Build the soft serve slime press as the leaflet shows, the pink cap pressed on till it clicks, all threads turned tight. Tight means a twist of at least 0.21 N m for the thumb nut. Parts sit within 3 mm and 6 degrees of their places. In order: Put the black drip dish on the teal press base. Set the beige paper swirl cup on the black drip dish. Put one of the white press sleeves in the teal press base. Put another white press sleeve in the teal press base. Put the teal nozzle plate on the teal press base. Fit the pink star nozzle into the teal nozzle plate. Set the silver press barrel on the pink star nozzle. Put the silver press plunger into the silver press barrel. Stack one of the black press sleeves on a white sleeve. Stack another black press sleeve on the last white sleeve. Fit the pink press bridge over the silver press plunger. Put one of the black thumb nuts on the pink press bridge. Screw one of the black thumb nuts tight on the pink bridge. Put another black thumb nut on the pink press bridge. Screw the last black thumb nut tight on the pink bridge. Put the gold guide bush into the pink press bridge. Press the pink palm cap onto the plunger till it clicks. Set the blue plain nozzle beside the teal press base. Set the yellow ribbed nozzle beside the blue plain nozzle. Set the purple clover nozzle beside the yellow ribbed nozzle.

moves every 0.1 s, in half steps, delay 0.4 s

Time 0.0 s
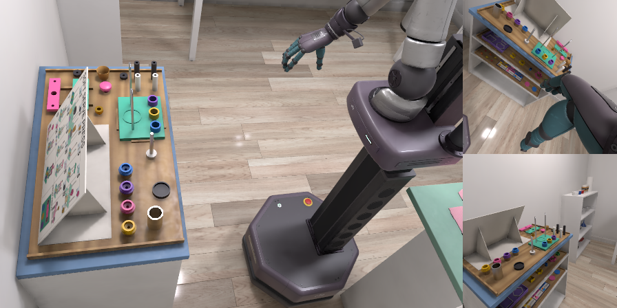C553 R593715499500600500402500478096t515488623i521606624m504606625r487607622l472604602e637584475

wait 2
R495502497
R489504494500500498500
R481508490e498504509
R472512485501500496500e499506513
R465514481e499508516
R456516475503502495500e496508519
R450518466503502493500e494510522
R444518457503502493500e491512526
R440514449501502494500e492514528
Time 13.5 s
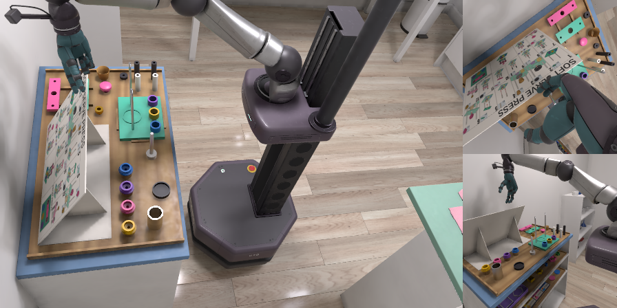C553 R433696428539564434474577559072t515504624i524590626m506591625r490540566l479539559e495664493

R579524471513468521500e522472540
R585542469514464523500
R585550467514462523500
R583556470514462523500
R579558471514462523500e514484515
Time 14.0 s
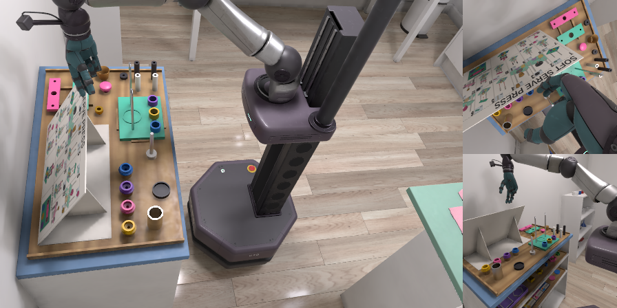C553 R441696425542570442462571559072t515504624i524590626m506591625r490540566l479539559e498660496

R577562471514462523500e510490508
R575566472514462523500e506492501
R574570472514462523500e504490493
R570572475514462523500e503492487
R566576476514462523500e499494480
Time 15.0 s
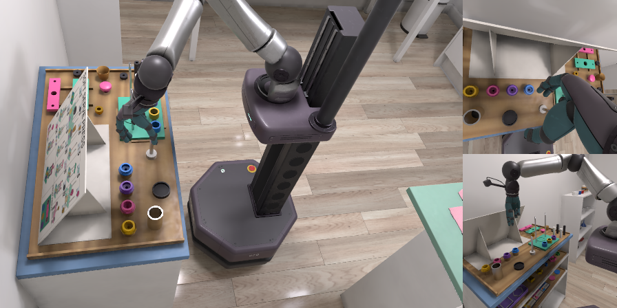C553 R474726413533593484413537532072t515504624i524590626m506591625r490540566l479539559e503653501

R542594486514462523500e482522441
R538596487512462524500e481528439
R531596491512464524500e480534435
R523594492511466522500e480540435
R514582497510472518500e481540445
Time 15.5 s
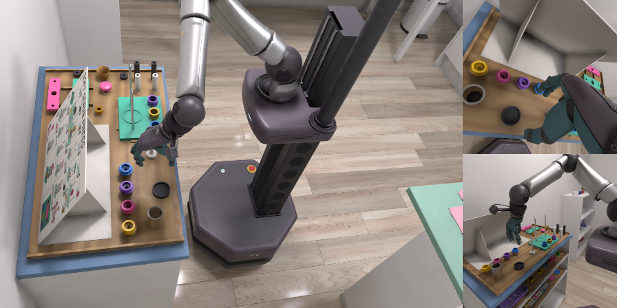C553 R485746409518598502402517508072t515504624i524590626m506591625r490540566l479539559e501654491

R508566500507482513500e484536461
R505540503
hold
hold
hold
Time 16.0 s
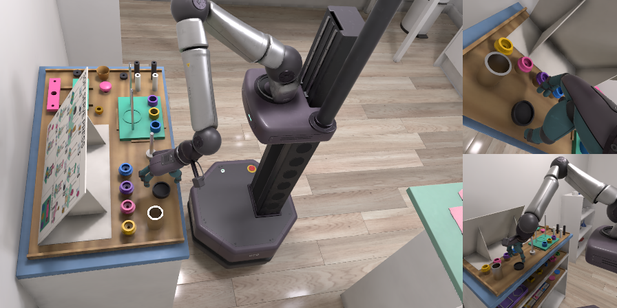C553 R490766407500599513401502483072t515504624i524590626m506591625r490540566l479539559e497661478

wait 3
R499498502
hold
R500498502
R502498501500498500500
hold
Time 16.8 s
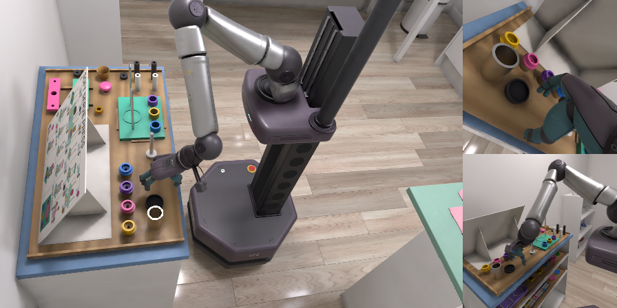C553 R490770407497599514402500481072t515504624i524590626m506591625r490540566l479539559e496665475

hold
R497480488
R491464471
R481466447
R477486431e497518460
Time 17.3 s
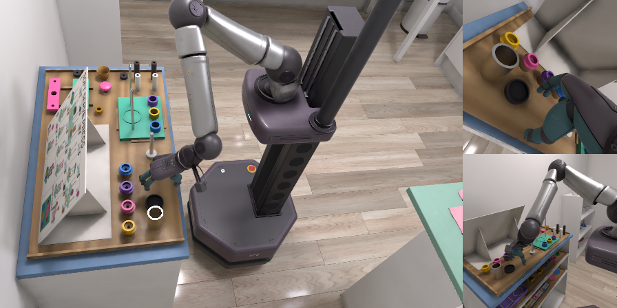C553 R490770407497599514402500480072t515504624i524590626m506591625r490540566l479539559e496664475

R483514445
R491532471
R499530494
hold
hold
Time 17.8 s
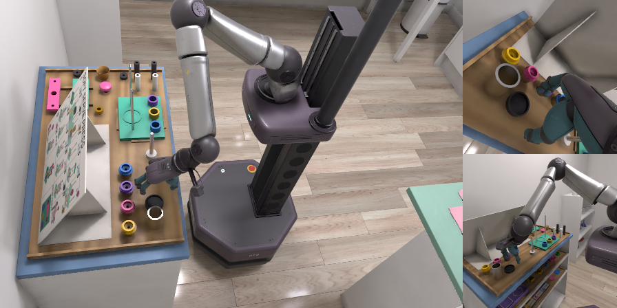C553 R487765399497599514402500480072t515504624i524590626m506591625r490540566l479539559e497664471

R501498504498500500500
hold
hold
R500514502
R501528504
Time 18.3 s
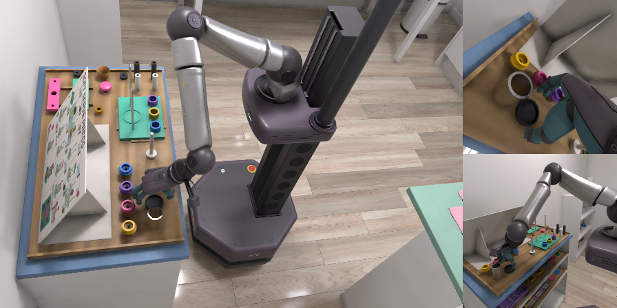C553 R485770395497599514402500480072t515504624i524590626m506591625r490540566l479539559e495668467

R501536504
R501532504
R500522502
hold
hold
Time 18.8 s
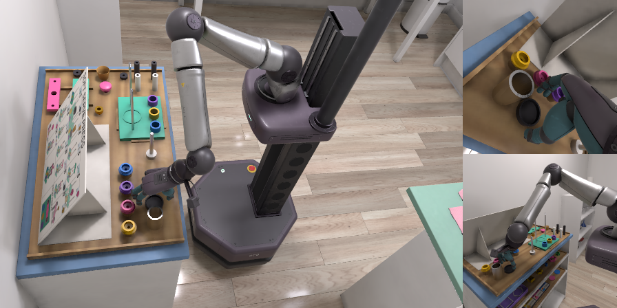C553 R485773395498599513402500480072t515504624i524590626m506591625r490540566l479539559e495669466

hold
Rt500507500i500496500m500495500
R502498501
Rt500507500i500496500m500495500
Rt500506500i500496500m500495500
Ri500496500m500495500
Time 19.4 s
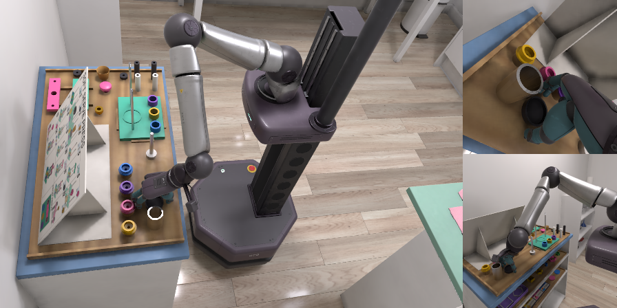C553 R485777395497599513402500480072t515504624i524590626m506591625r490540566l479539559e494672465

Rt500504500i500496500m500495500
Rt500504500i500495500m500495500
Rt500499500i500495500m501500500
Ri500495500m500501500
Rt500504500i500499500m500498500
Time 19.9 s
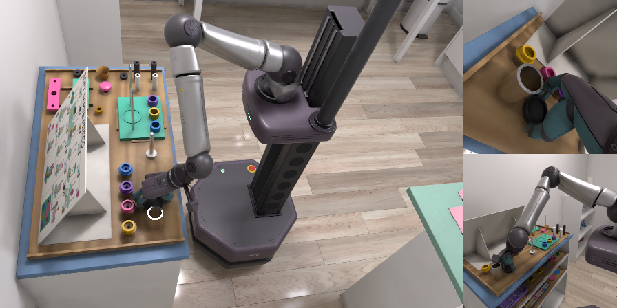C553 R485777395497599513402500480055t515513624i524584626m506583625r490540566l479539559e494672465

Rt501513499i500497499m500494499r500500498l500500498
Rt501520497i499494499m500491498r500500497
R500496502i499492499l501500497
R500482502t501518497i499491499m500490498r500500497e500496508
R502460501r500500497l501501498e504482516
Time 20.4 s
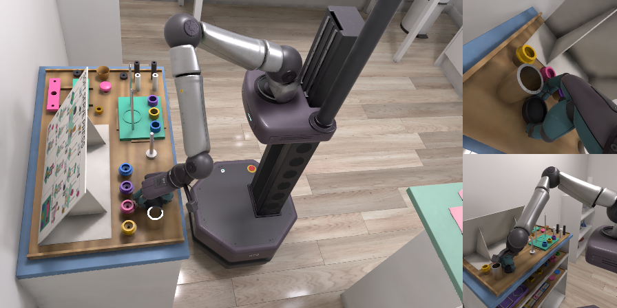C553 R485777395497599513402500480053t515512624i524579626m506581625r490540566l479539559e494672465

R503432503l500500498e511462522
R503408503r500500497l500500498e519444528
R500390510e526432539
R496382519r500501497l500501498e531428550
R487384542e535428570
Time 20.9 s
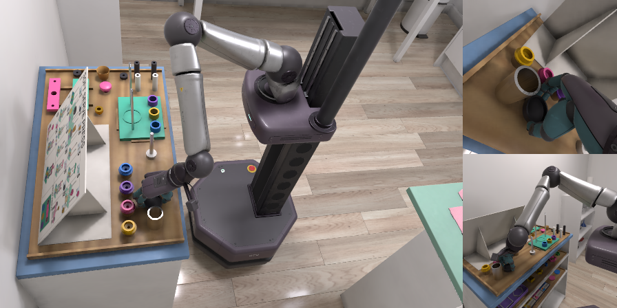C553 R485775395497599514402500480049t515516624i524580625m506580625r490540562l479540556e494671466

R480394562e539430587
R474404580r499501498l500501498e545436600
R470412591e548442606
R468420598e554448606
R467428603r500502499e561456607
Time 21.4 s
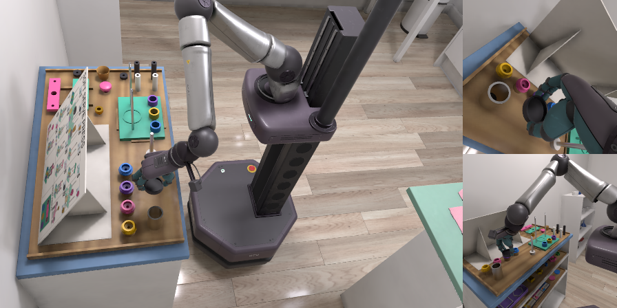C553 R484752398497599513402500480049t515516624i524580625m506580625r491541558l479540553e500656476

R465434605e564464604
R464438609e568472603
R463444612e569480599
R463450614e566492595
R462458616e563502592
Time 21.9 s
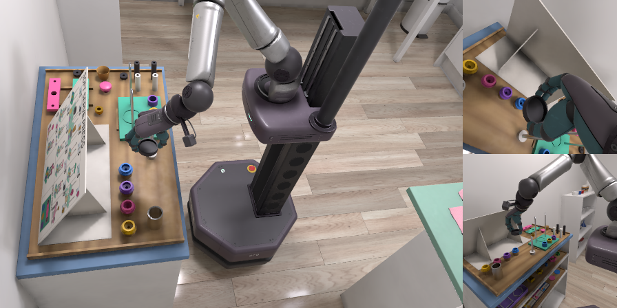C553 R477732418497599513402500480049t515516624i524580625m506580625r490542556l478541551e511643500

R460466618e560510588
R460480618e555520584
R459492621e550526579
R460516616e538534571
R464540609e527538561
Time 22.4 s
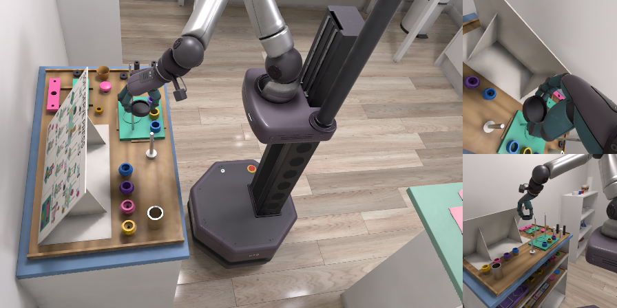C553 R469720442497599513402500480049t515516624i524580625m506580625r490543556l478541551e526639522

R471572587502500500500e507542548
R480596562e488544534
R488614536e466546521
R496622517e451550512
R501626504e440560508
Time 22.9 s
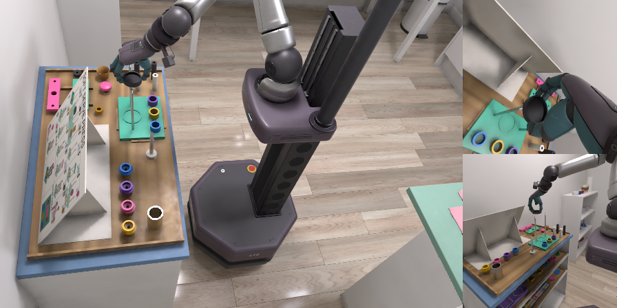C553 R459721468497599513402500480049t515516624i524580625m506580625r490543556l478541551e537645540

R502626500e438570509
R504620499e441578510
R504610499
R504588499
R502566500
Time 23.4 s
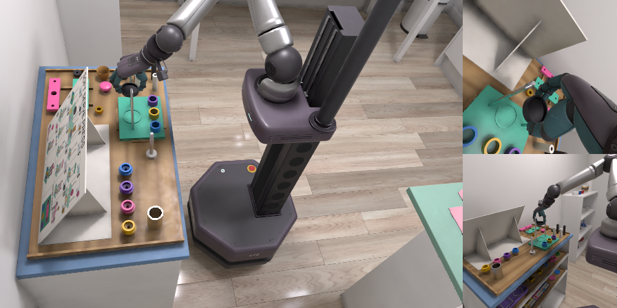C553 R456745477498599514402501480049t515516624i524580625m506580625r490543556l478541551e529656545

R502536500
hold
R502502500
hold
hold
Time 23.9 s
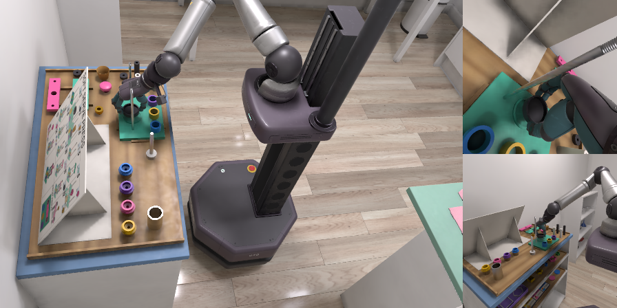C553 R456768477498599513402500480049t515516624i524580625m506580625r490543556l478541551e519672547

hold
hold
hold
R501498498
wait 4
R506502501500500502500
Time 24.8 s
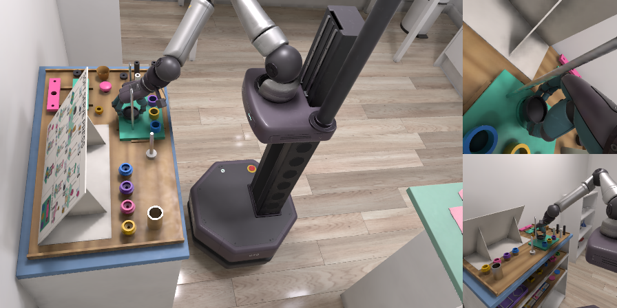C553 R456771477498599514402500480049t515516624i524580625m506580625r490543556l478541551e518673547

R509506502
R509508502
R504508501
R502506500
R500506500
R502506500
R502506500
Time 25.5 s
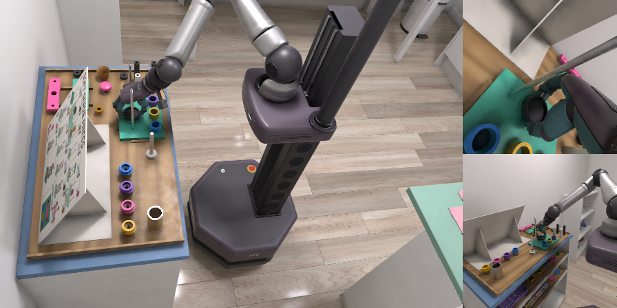C553 R457771477497599514402500480049t515516624i524580625m506580625r490543556l478541551e518674547

R502504500
hold
hold
Rt501509499i500496500m500495499
Rt501500500i500500501m500499500
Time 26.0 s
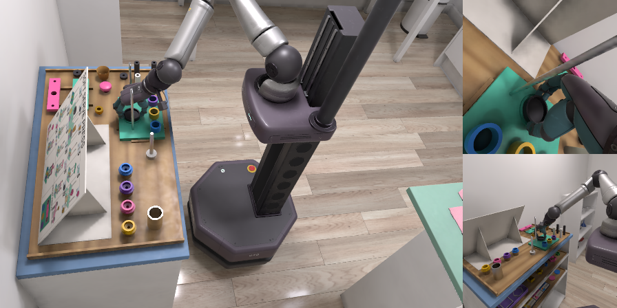C553 R457773477497599514402500480049t515516624i524580625m506580625r490543556l478541551e517676547

Rt500498500i500502500m500502500
Rt500496500i500504500m500504500
Rt500493500i500507499m500507500r500499502l500499501
Rt500493500i500508500r500496503l501497503
Rt500496500i500504500m500503500r500499505l500498505
Ri499500500r500499504
Ri500498500r500500507l500500503
Rr500499505
R502484500r500500504l501500502
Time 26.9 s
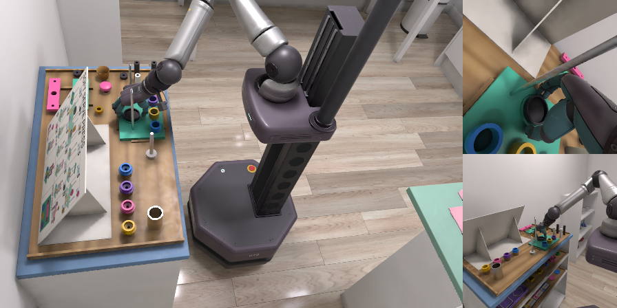C553 R457774477497599514402500480064t515508624i524587625m506587625r490542557l478540552e517676547

R502462500
R502430500l500500502
R502404501l500500502e542428494
R502384501e553416491
R504374501e560416486
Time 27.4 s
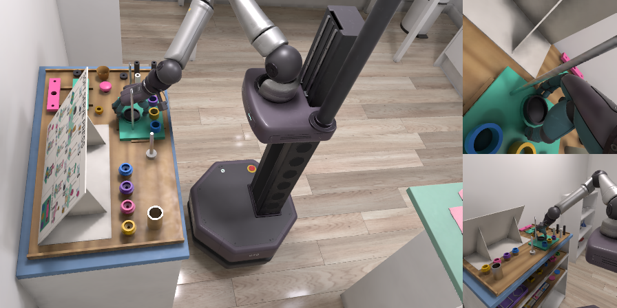C553 R457773477497599514402500480065t515507624i524587625m506587625r490540565l478539557e517675547

R504370499e564418485
R502370500e567428486
R493376512e565446495
R480384529e559466504
R464408556e545492518
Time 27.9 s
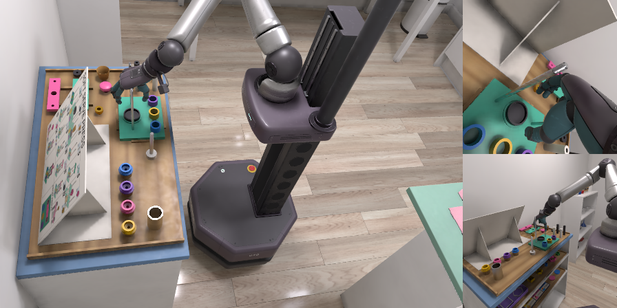C553 R457752477497599514402499480065t515507624i524587625m506587625r490541566l479539559e527660546

R449440580e528516530
R436478595e509536537
R432512601e495548538
R433538598e486554534
R436556595e481560531
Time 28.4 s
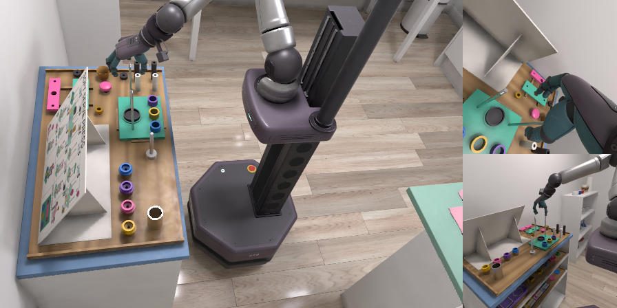C553 R454726482496599514402499480065t515507624i524587625m506587625r490541566l479539559e540649545

R441568590e476564528
R446580583e475566526
R452588575e473568523
R458598566e472568519
R466604553e473566515
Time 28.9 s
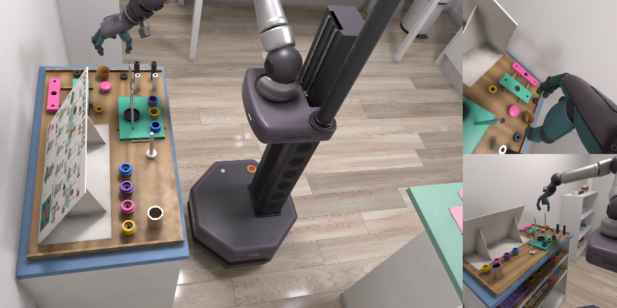C553 R439728503497599513402500480065t515507624i524587625m506587625r490541566l479539559e539659553

R474606539e472566511
R483596525e477558508
R492578510
R499552502
hold
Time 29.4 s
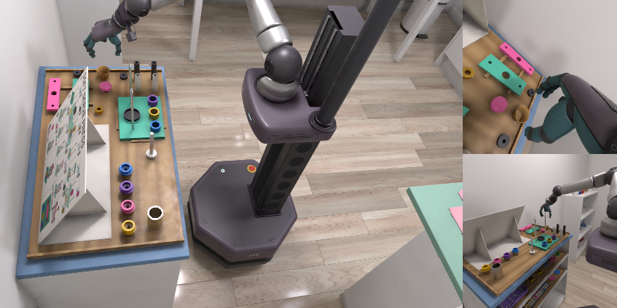C553 R428749520497599513402500480065t515507624i524587625m506587625r490541566l479539559e533674558

R502506500500500500500
hold
hold
hold
R504498499
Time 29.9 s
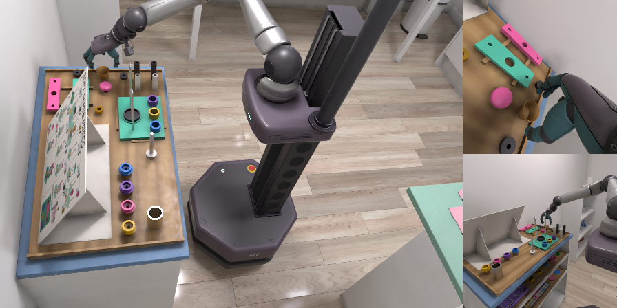C553 R425765523497599514402500480065t515507624i524587625m506587625r490541566l479539559e530683559

R502502500t500501500
R495514503t500506500i500497500m500497500
R489530505t500503500m500496500
R489542505t500507500i500496500
R494544501t500499500i500499500e490528500
R500530502e494522501
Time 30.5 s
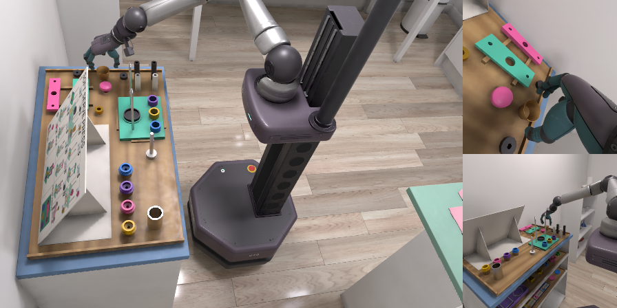C553 R425765523497599514402500480065t515507624i524587625m506587625r490541566l479539559e530683559

Re499514502
Rt500499500
hold
hold
Rt500505500i500495500m500495500
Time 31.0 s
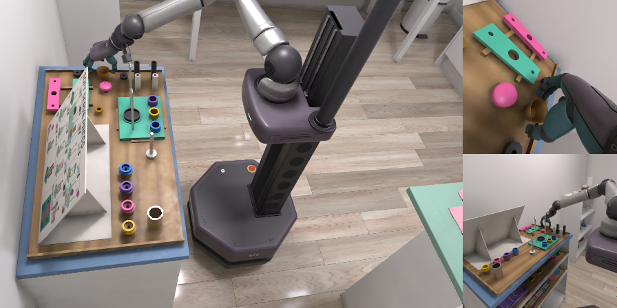C553 R424773524497599513402500480058t515510624i524583625m506584625r490541566l479539559e527688559

hold
Rt500505500i500495500m500495500
Rt500504500i500495500m500495500
Rt500504500i500495500m500495500
Rt500504500i500495500m500495500
Rt500504500i500495500m500495500
Rt500504500i500495500m500495500
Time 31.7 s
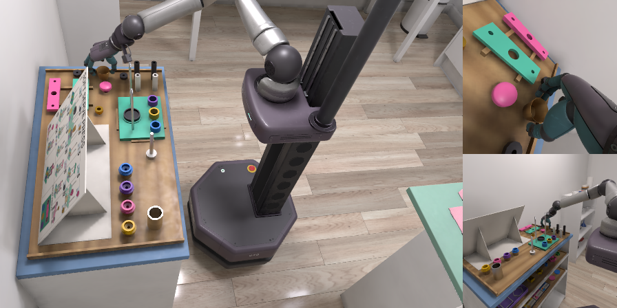C553 R424774524497599513402500480050t515514624i524579625m506579625r490541566l479539559e527689559

Rt500499500i500495500m500499500
Rt499500500i500499500m500499500
Rt500505499i499499499m500498499
Rt501511498i499498499m500495498r500500497l500500498
Rt501513498i499496499m500494498l501500497
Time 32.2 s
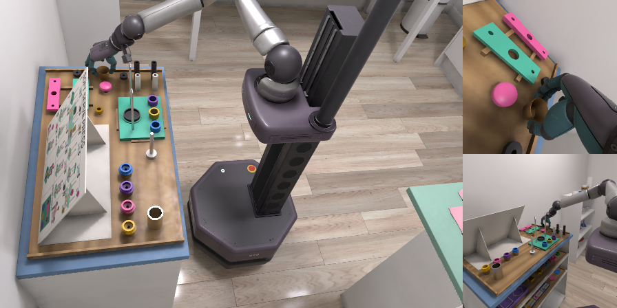C553 R424773524497599513402500480039t515518624i524571625m506572626r490541566l479539559e527689559

Ri500495499
R501490498r500500497l501501497
R503474497i500494499m500494498
R503448497i499495499r500500497l500500498
R505420495r500500497l500500498e516456498
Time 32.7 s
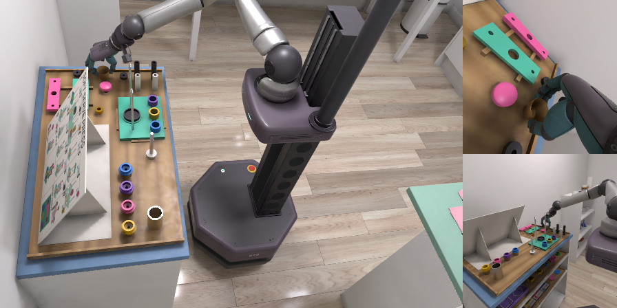C553 R424773524497599513402500480036t515520624i523570625m506571625r490541564l479539558e527689559

R511400487e520448497
R519388477m499495499r500501497l500501498e523440494
R527384465e527434492
R534386453e528432487
R542392443t500511498i500495499m500494499r499501499l500501499e527432483
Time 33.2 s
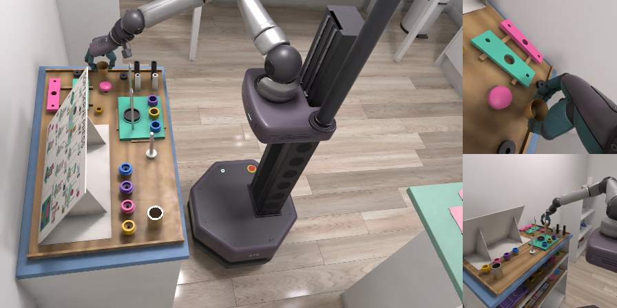C553 R424766524497599513402500480034t515521624i524569625m507570625r490540560l479540554e528684559

R546398435e528430479
R551406428e527434477
R556412423r500501499l500501499e527436475
R560422416e524440472
R565432410e524440470
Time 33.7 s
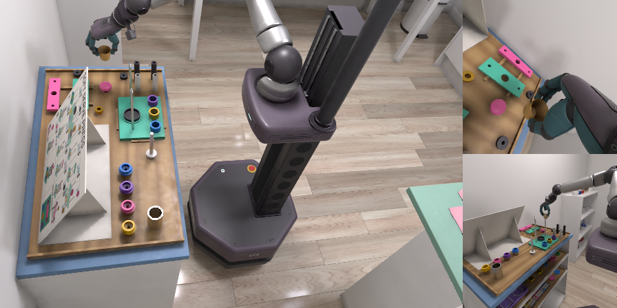C553 R429741516497599514402499480034t515521624i523569625m506570625r490541557l479541552e535670557

R568450406e517446467
R571472403e510450465
R568508408e498462466
R559548418e482476467
R545584438e465496475
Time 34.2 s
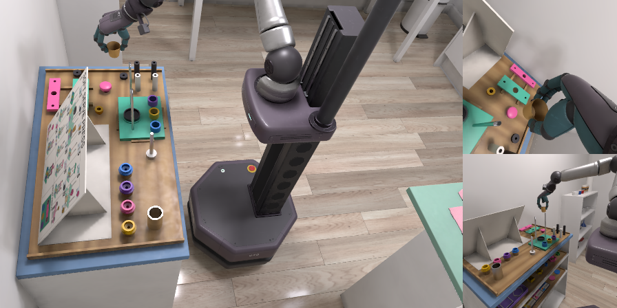C553 R441722499497599514402499480033t515521624i524569625m506570625r490543556l478542551e541655551

R528608461e451516485
R516620480e441536496
R508624492e435552503
R505622497e436564507
R504616499e439570511
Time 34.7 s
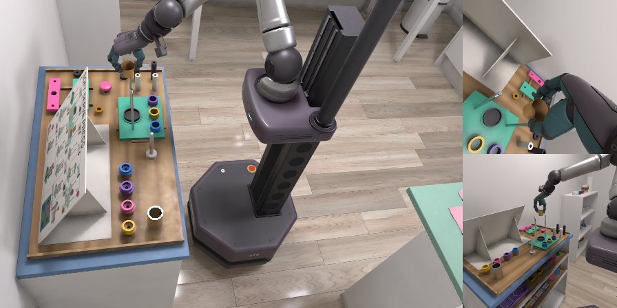C553 R455726480497599514402500480033t515521624i524569625m506570625r490543556l478542551e539647544

R502600500e449568510
R502576500
R502548500
R502522501
hold
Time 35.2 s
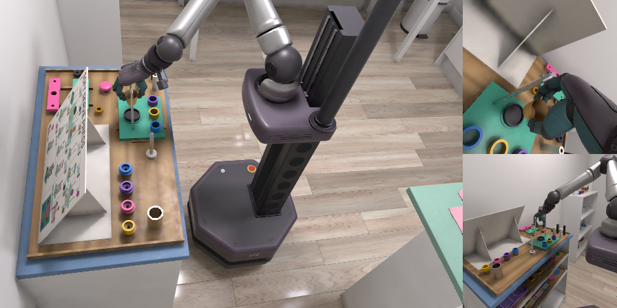C553 R457753477497599514402500480033t515521624i524569625m506570625r490543556l478542551e526659544

R502500500
hold
hold
R502502500
R502506500502500501500
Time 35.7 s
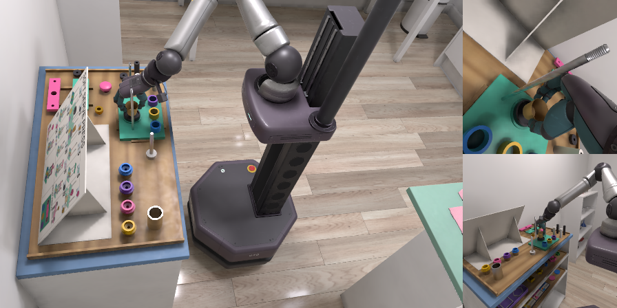C553 R457764477497599514402500480033t515521624i524569625m506570625r490543556l478542551e520666545

R502508500504500501500t502511498
R502508500
R502508500
R502508500
R502510500
R502510500
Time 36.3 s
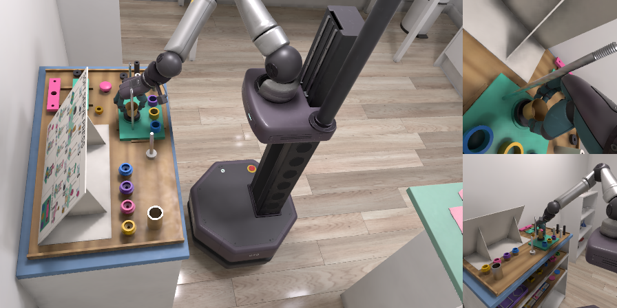C553 R457765477497599515402500480033t515521624i524569625m506570625r490543556l478542551e519667545

R502512500
hold
hold
hold
Rt500508499i500497500m500496499
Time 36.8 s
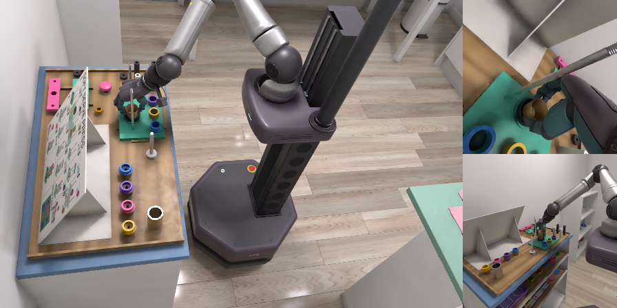C553 R457768477497599515402500480033t516521624i524569625m506570625r490543556l478542551e518669544

Rt500503500i500499500m500499500
Rt500499500i500501500m500501500
Rt500497500i500503500m500503500
Rt500495500i500505500m500505500
Rt500493500i500509500m500510500r500500503l501498502
Rt499496500m500507500r500499504l500499503
Rr500498507l500499504
Rr500499504l500499503
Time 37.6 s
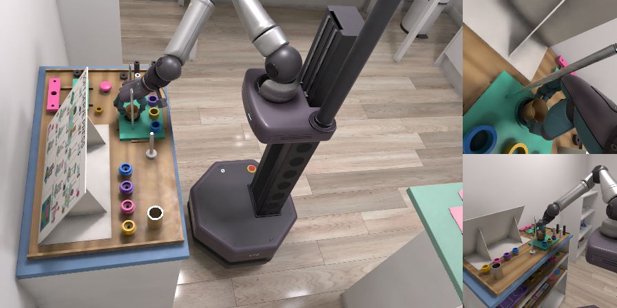C553 R457769477497599515402500480038t516519624i524571625m506572625r490543556l478542551e518669544

Rr500501504l501497504
Rr500500502l501498503
Rr500500502l501500504
R502494500l500500502
R502478500r500499501
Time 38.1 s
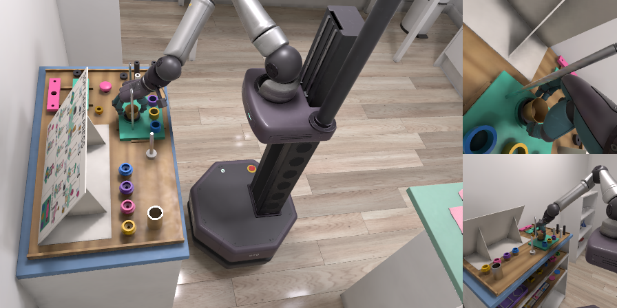C553 R457769477497599515402500480051t515514624i524579625m506580625r490541562l478540555e518670544

R502458501r500499501l500500501
R502434501
R502414500r500500501e541438492
R502402500e550434492
R502400500e551436490
